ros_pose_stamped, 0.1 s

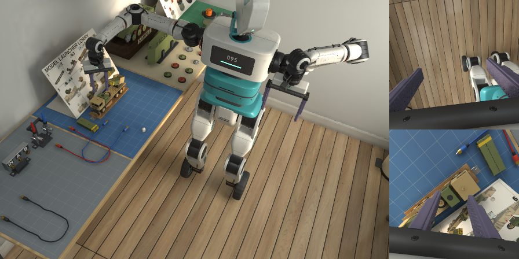R 349 -587 935, 0 1 -100, 68 -74 -1, 53. L 339 281 1184, 0 0 -100, 0 -100 0, 128. Base. Camera 1469 315 2191, -64 -22 -74, -41 91 9
right_pose: {position: {x: 0.3490, y: -0.5874, z: 0.9348}, orientation: {x: -0.931, y: -0.364, z: -0.003, w: 0.004}}
right_gripper: {position: 0.0532}
left_pose: {position: {x: 0.3392, y: 0.2812, z: 1.1837}, orientation: {x: -1.000, y: 0.000, z: -0.001, w: 0.000}}
left_gripper: {position: 0.1280}
base: {forward: 0.0000, left: 0.0000, turn_left: 0.000}

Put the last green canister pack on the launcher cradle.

right_pose: {position: {x: 0.3951, y: -0.5864, z: 0.9247}, orientation: {x: -0.880, y: -0.474, z: 0.027, w: -0.018}}
left_pose: {position: {x: 0.3391, y: 0.2813, z: 1.1837}, orientation: {x: -1.000, y: 0.000, z: 0.000, w: 0.000}}
base: {forward: 0.0001, left: 0.0000, turn_left: 0.000}
